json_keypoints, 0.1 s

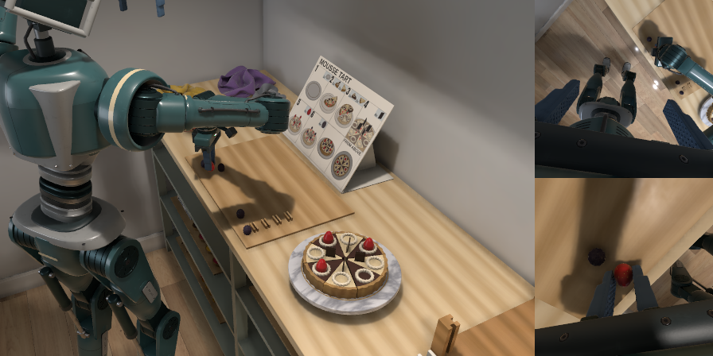R 389 -170 50, -1 -1 -100, -98 -21 1, 23. L 352 -18 520, 0 0 -100, 0 -100 0, 110. Base. Camera -751 -914 928, 74 36 -57, 43 -90 0
{"right": {"points": [389.9, -169.0, 170.2, 410.3, -165.1, 50.1, 368.1, -174.3, 50.4]}, "left": {"points": [352.1, -18.0, 639.6, 352.1, -83.1, 519.6, 352.0, 46.9, 519.6]}, "base": [0.0, 0.0, 0.000]}

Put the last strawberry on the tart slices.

{"right": {"points": [374.2, -205.5, 198.1, 393.1, -202.2, 77.9, 353.5, -210.4, 78.2]}, "left": {"points": [351.8, -18.3, 639.8, 351.8, -83.3, 519.8, 351.7, 46.7, 519.8]}}
